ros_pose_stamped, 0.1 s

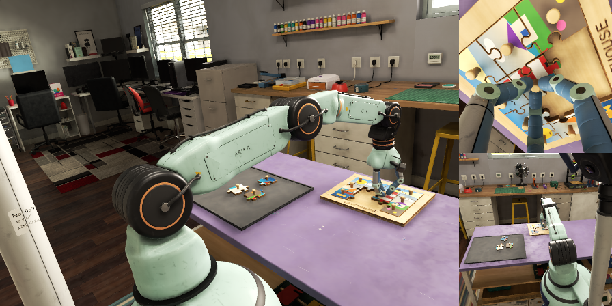R -181 -704 854, -3 -2 -100, 93 36 -4, 8, tips 0 -12 146, 11 6 146, -10 6 146. Base. Camera -530 262 1379, 69 -64 -34, -71 -69 -13
pose: {position: {x: -0.1808, y: -0.7036, z: 0.8545}, orientation: {x: -0.567, y: -0.823, z: 0.019, w: 0.007}}
gripper: {position: 0.0079}
thumb: {thumb_x: 0.0000, thumb_y: -0.0119, thumb_z: 0.1462}
index: {index_x: 0.0108, index_y: 0.0064, index_z: 0.1462}
middle: {middle_x: -0.0099, middle_y: 0.0056, middle_z: 0.1459}
base: {forward: 0.0000, left: 0.0000, turn_left: 0.000}

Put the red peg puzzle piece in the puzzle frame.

pose: {position: {x: -0.1808, y: -0.7036, z: 0.8547}, orientation: {x: -0.567, y: -0.823, z: 0.020, w: 0.007}}
gripper: {position: 0.0081}
thumb: {thumb_x: 0.0000, thumb_y: -0.0125, thumb_z: 0.1462}
index: {index_x: 0.0114, index_y: 0.0069, index_z: 0.1462}
middle: {middle_x: -0.0110, middle_y: 0.0065, middle_z: 0.1460}
